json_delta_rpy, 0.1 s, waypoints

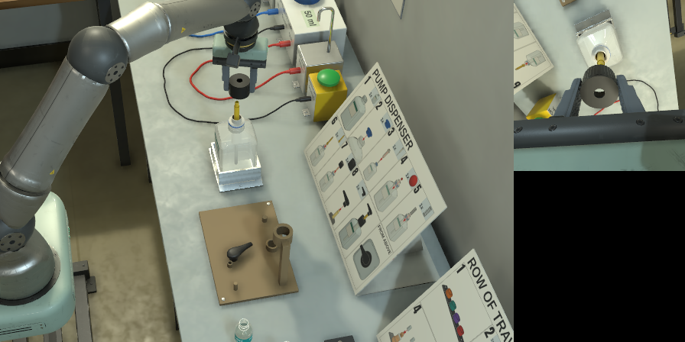R 546 278 257, 0 0 -100, -96 29 0, 44. Base. Camera 261 -1044 1529, 16 64 -75, 98 -21 3

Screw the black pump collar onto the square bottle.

{"arm": {"position": {"x": -7.3, "y": -11.5, "z": -26.8}, "rotation": {"roll": -0.4, "pitch": 0.0, "yaw": -0.7}, "grip": 0.31}, "base": {"forward": 0.1, "left": -0.2, "turn_left": 0.0}}
